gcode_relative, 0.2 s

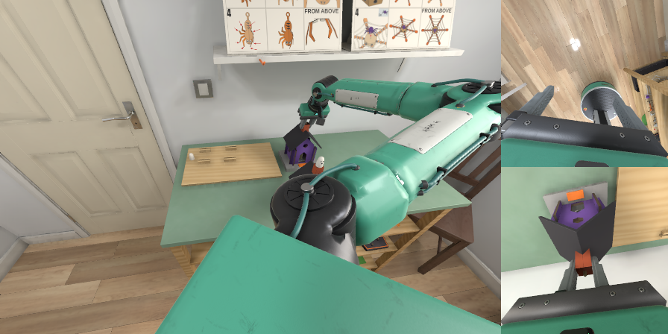R 194 -861 206, 24 -34 -91, 83 56 0, 25. L 598 343 321, 0 0 -100, 0 -100 0, 110. Base. Head -64 41. Camera 89 -77 620, 33 -68 -66, -90 -44 0

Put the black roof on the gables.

T1 G91 G1 X0.6 Y-0.3 Z-2.3 A-0.2 B-0.1 C0.0 S9.6
